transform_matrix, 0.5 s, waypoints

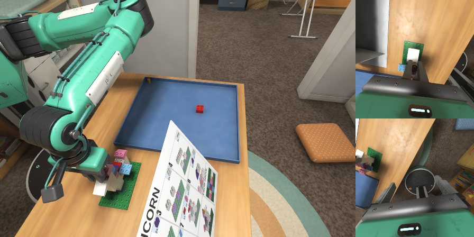R 498 10 1102, 0 0 -100, 0 -100 0, 110. L 589 278 939, 2 -1 -100, -61 -79 0, 15. Base. Camera 865 385 1398, -57 29 -77, 49 87 -3
right matrix: 1.000 0.000 0.001 0.498 0.000 -1.000 0.000 0.010 0.001 0.000 -1.000 1.102; gripper: 0.110
left matrix: 0.792 -0.611 0.017 0.589 -0.611 -0.792 -0.008 0.278 0.018 -0.004 -1.000 0.939; gripper: 0.015
base: 0.000 0.000 0.000

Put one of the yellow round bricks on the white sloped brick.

right matrix: 1.000 0.000 0.000 0.499 0.000 -1.000 0.001 0.011 0.000 -0.001 -1.000 1.102
left matrix: 0.792 -0.611 0.013 0.589 -0.611 -0.792 -0.009 0.279 0.016 -0.001 -1.000 0.938; gripper: 0.025
